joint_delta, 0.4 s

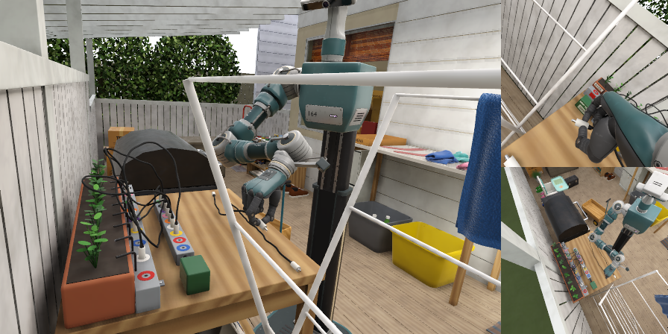R joints 45 13 -72 105 0 -94 77, 517 88 111, 20 1 -98, 98 -9 20, 2, tips 18 33 107, 19 56 109, 6 44 63, -10 42 56, -22 41 51. Torso joints 811. Base. Camera 1053 484 421, -76 -61 -25, -64 77 6

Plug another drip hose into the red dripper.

R584502471452529517353498t501514492i503485490m500500500r500500500l500500500 B500500500
